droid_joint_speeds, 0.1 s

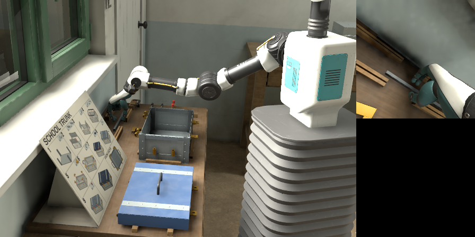R joints 47 29 49 19 -63 2, 605 -528 51, -7 2 -100, 94 -34 -7, 25, tips 15 27 124, 24 67 126, 7 67 126, -10 40 66, -21 39 59. Torso joints 311. Base. Camera 826 1182 765, -26 -89 -38, -96 26 4

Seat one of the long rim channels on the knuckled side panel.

[0.02, -0.02, -0.09, -0.01, 0.07, -0.02, 0.85, 0.000, 0.000, 0.000, 0.001, -0.011, 0.001, 0.000, -0.010, 0.001, 0.000, 0.000, 0.000, 0.000, 0.000, 0.000, 0.000, 0.000, 0.000, 0.00]
